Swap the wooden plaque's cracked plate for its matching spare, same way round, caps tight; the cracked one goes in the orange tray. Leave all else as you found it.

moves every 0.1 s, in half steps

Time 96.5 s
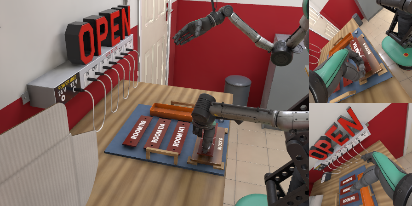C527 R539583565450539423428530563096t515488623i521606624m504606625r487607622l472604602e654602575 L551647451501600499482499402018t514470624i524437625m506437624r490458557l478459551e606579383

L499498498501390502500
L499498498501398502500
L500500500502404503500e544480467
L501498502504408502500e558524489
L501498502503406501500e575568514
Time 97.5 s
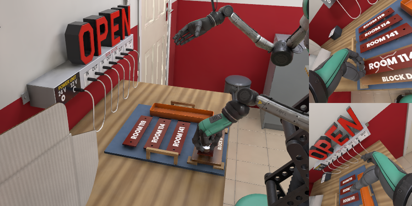C527 R540583565450539423428530563096t515488623i521606624m504606625r487607622l472604602e654602575 L551647451500600501599500510018t516470624i524437625m506437624r489457556l478458551e637600391

L499498503497388499500
L499498503497406499500
L499498503497432499500t501493498i499505498m500502499
L501500502497466499500t500499500i500501500m500501500
L500500500497500499500t500501500i500499500m500499500
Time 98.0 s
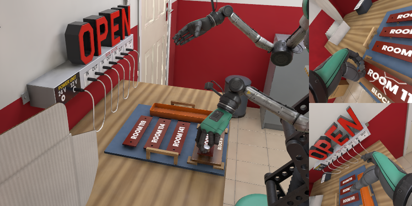C527 R539583565450539423428531563096t515488623i521606624m504606625r487607622l472604602e654602575 L550646451500600500576500565019t515471624i524437625m506437624r489457556l478458551e637611415

L500500500500534500500t501501500i500498500m500499500e500488456
L500500500500564500500t501501500i500497500m500498500
L502498499500592500500t500502500i500497500m500497500
L502498499500608500500t500506500i500494500m500494500r500501502l500501502
L502498499502616499500t499505500m500495501r500501504l501502503
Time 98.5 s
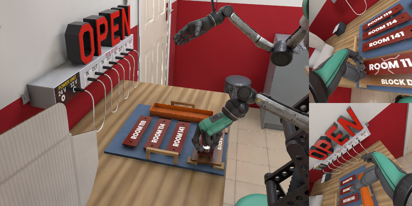C527 R539583565450539423428530563096t515488623i521606624m504606625r487607622l472604602e654602575 L551647451500600499600500501030t516476624i524431625m506432624r490458557l478459552e638603395

L500498500502618499500m500496501r501503505l501503504e453396381
L498496501502618499500r500501506l501501505
L498496501502614499500r500500504
L497496499503604501500r500499503l500500503
L495496496503596501500r500500502e427426483
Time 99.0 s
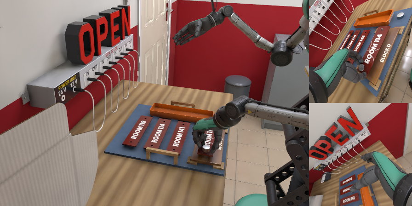C527 R539583565450539423428530563096t515488623i521606624m504606625r487607622l472604602e654603575 L551647451500600499557499418034t515478624i524429625m506429625r490459564l478461558e622578374

L495498496502592499500r500500502l500500502
L495498496502594499500
L502500503502600499500r500500501
L502498503502608499500
L502498503502614499500
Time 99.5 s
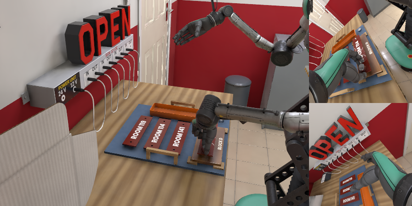C527 R539583565450539423428530563096t515488623i521606624m504606625r487607622l472604602e654602575 L551646450500600500473500404034t515478624i524429625m506429625r490459566l478461560e609579381

L499498503499618498500
L499500503497618499500
L501500502497618499500
L501500502497618499500t500495500i500505500m501505500
L501498502497618499500e445484565
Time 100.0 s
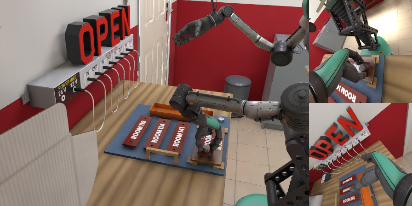C527 R539583565450539423428530563096t515488623i521606624m504606625r487607622l472604602e654602575 L551647451500600501403500474029t515475624i524432625m506432625r490459566l478461560e593582400

L498498501497608499500i500505500m500505500e448466547
L497500499498590501500t500501500i500505500m500505500e455456531
L499500498498564501500t500498500i499501500m500501500e469462518
L501498497498532501500t500492498i499503499m500503499r500500498l501500498
Lt501487497i499505498m500504498r500500497l501500497
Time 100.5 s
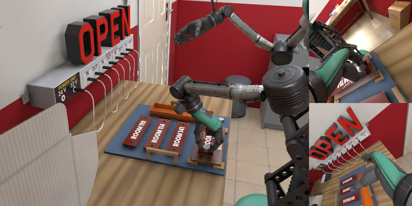C527 R539583565450539423428530563096t515488623i521606624m504606625r487607622l472604602e654602575 L551647451500600500405500531020t515472624i523436625m506437625r490459565l479461559e583575407

L500500500t501486496i499506498m499506497
Lm500505498r500500497l501500497
L500498500500488500500r500500497
L500498500500462500500m500504499l501500498
L500500500500432500500r500500497l500500498
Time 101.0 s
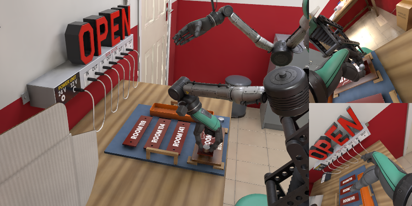C527 R539583565450539423428531563096t515488623i521606624m504606625r487607622l472604602e654602575 L551647451500600500401500514018t515470623i523437625m506437624r490460561l479461555e584575407

L502500499500406500500l500500498
L502500499502390499500e533500439
L502500499503384501500t502488497r500499498l500499498
L500500500501384502500
L499500498501384502500
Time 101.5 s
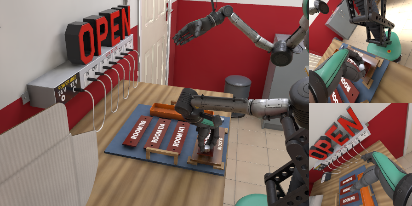C527 R539583565450539423428530563096t515488623i521606624m504606625r487607622l472604602e654603575 L551647451500600499432499427018t515470624i523437625m506438624r490459557l479460552e593575392

L499500498503384501500m500505498r499499499l500499499
L499500498503384501500e561458422
L499498498501390502500
L499500498501402502500i499506499r500499499l500499499
L499500498501414502500
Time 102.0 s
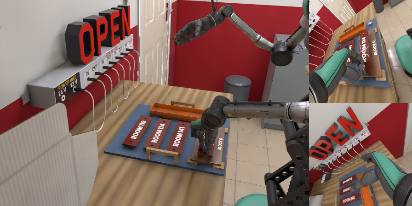C527 R540583565450539423428530563096t515488623i521606624m504606625r487607622l472604602e654602575 L551647451501600499519499402018t515470624i523436625m506437624r490458556l478458551e607566375

L502500499501422502500
L503500501501426502500e524488481
L501500502503430501500e530510487
L502500503502426499500e537538497
L502500503500416500500e549568508
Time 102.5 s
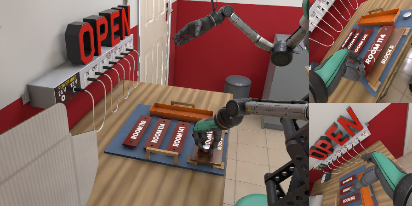C527 R539583565450539423428530563096t515488623i521606624m504606625r487607622l472604602e654602575 L551647451501600500575499434018t515470624i523437625m506437625r490457556l478458551e614566371

L501500502500402500500
L500500500501392502500
L498500501498384501500
L498500501498382501500
L498500501497384499500
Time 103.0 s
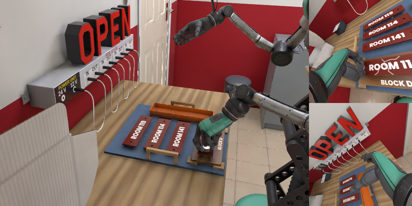C527 R540583565450539423428530563096t515488623i521606624m504606625r487607622l472604602e654602575 L550647451500600501597500523018t514470624i523437625m506437624r490457556l478458551e624591383

L500500500497400499500
L501500502497420499500t502490498i499505499m500504499e490554585
L501500502497452499500t501496499i500502499m500502499
L500500500499484498500t500501500i500499500m500499500
L500500500499522498500t500501500
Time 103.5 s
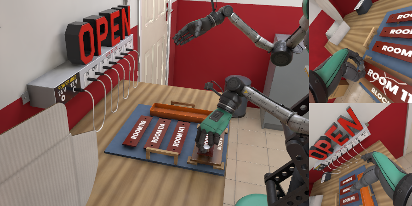C527 R539583565450539423428530563096t515488623i521606624m504606625r487607622l472604602e654602575 L550647451500600500577500564021t514472624i524436625m506436625r490457556l478458551e623603400

L500500500500552500500t500502500i500498500m500498500
L500500500500582500500t500502500i500497500m500498500
L502500499500602500500t500505500i500494500m500494500r500500501l500500501
L502498499499614498500i500494500m500494500r500500503l500502504e486394397
L502498499501616497500t501503500r500501504l500501503
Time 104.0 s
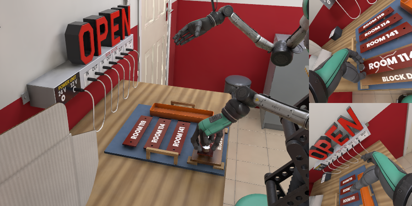C527 R539583565450539423428530563096t515488623i521606624m504606625r487607622l472604602e654602575 L550647451500600499599499489032t514477624i523430625m506430625r490458558l478459553e623587381

L500496500502612499500r500502506l501501504
L501496502503608501500r500501504e458400460
L500496500503596501500r500499504l501502504e450414478
L495496496503582501500r500500502e454434492
L495498496502572499500r500500502l501501503
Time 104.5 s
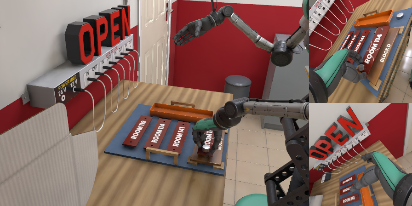C527 R539583565450539423428531563096t515488623i521606624m504606625r487607622l472604602e654603575 L551647451500600499558499418034t515477624i524429625m506429625r490459564l479461558e613565371

L496498498500570500500l500500502
L500500500500576500500r500501501
L500500500500582500500r500501501
L499498503502590499500
L500500504501602497500
